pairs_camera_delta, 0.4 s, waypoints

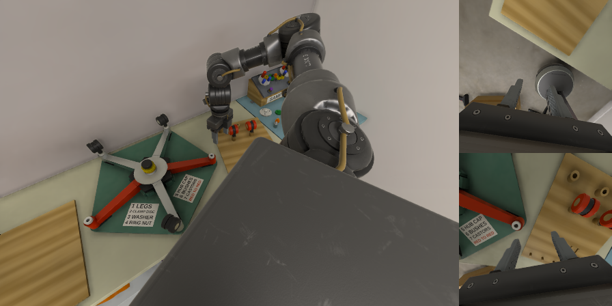R -37 -73 764, -2 61 79, 58 -64 51, 62. L -461 429 310, 0 62 79, 64 -61 48, 51. Base. Head -57 52. Camera 712, 0 -62 -79

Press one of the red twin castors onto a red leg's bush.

R: position x=+50 y=-75 z=+80 rotation rx=-0.4 ry=+20.2 rz=+24.4 | L: position x=+0 y=+0 z=+0 | base forward=+0 left=+0 turn_left=+0.0
